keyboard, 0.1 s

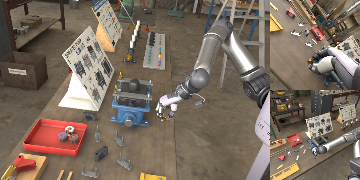R 163 563 730, 0 100 0, -100 0 4, 8, tips 13 28 104, 20 48 106, 6 50 105, -8 36 47. Base. Camera 677, 4 52 85, 100 -8 0

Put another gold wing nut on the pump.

> a3 r18 w3 x8
